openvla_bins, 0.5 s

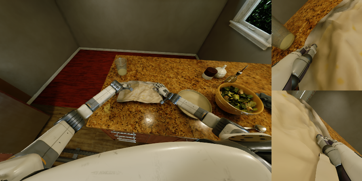R 220 32 888, -15 29 95, -36 -91 22, 30, tips 55 104 74, 27 144 96, 4 154 101, -18 145 97, -40 123 85. L -103 18 844, -1 63 78, -19 76 -62, 30, tips 55 -104 74, 27 -143 97, 5 -154 101, -18 -145 97, -40 -123 85. Base. Head -9 53. Camera 1598, 0 -60 -80

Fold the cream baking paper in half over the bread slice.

128 128 128 128 128 129 79 128 128 128 128 130 125 128 128 129 128 128 128 128 128 128 128 128 128 128 128 128 78 128 128 128 128 128 128 128 128 129 128 128 128 128 128 128 128 128 128 128 128
